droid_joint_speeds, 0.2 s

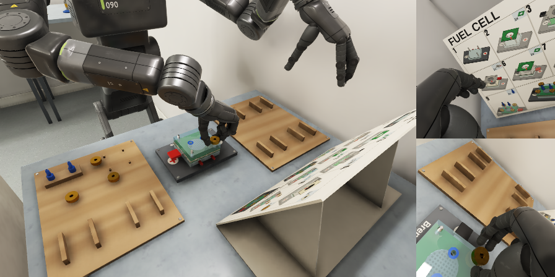R joints 74 13 -84 61 106 -61 -57, 519 35 61, -1 1 -100, -8 100 1, 28, tips 15 25 124, 24 68 126, 7 68 126, -10 40 66, -22 39 60. L joints 66 23 -36 82 24 -100 43, 618 225 235, 0 0 -100, -94 -33 0, 96, tips 15 12 123, 21 -106 124, 4 -106 125, -13 -107 122, -28 -105 102. Torso joints 356. Base. Camera 889 -249 446, -63 45 -64, 56 83 3

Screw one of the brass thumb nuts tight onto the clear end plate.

[0.04, -0.58, 0.20, -1.11, 0.23, -1.04, -1.63, 0.71, 0.000, 0.000, 0.000, 0.000, 0.000, 0.000, 0.000, 0.000, 0.000, 0.000, 0.000, 0.000, 0.000, 0.000, 0.000, 0.00, 0.00, 0.00, 0.01, 0.00, 0.00, 0.00, 0.00, 0.000, 0.000, 0.000, 0.000, 0.000, 0.000, 0.000, 0.000, 0.000, 0.000, 0.000, 0.000, 0.000, 0.000, 0.000, 0.000, 0.000, 0.000, 0.00]
